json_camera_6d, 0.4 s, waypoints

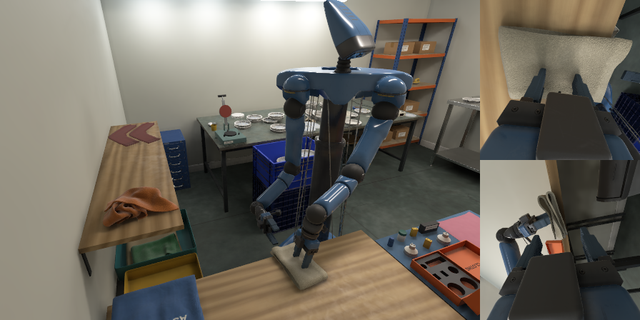R 169 363 1263, 35 43 -83, 1 89 46, 78. L 251 411 1086, -18 91 36, -35 -40 85, 55. Base. Camera 1676, -2 -90 -44
{"right": {"position": [0.169, 0.363, 1.263], "rotation": [-0.938, 0.167, -0.303, 0.007, 0.885, 0.465], "gripper": 0.078}, "left": {"position": [0.251, 0.411, 1.086], "rotation": [-0.921, -0.022, -0.389, -0.348, -0.404, 0.846], "gripper": 0.055}, "base": [0.000, 0.000, 0.000]}

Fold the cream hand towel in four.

{"right": {"position": [0.211, 0.389, 1.203], "rotation": [-0.938, 0.168, -0.304, 0.054, 0.935, 0.350], "gripper": 0.078}, "left": {"position": [0.252, 0.412, 1.086], "rotation": [-0.920, -0.021, -0.391, -0.350, -0.405, 0.845], "gripper": 0.055}, "base": [0.000, 0.000, 0.000]}
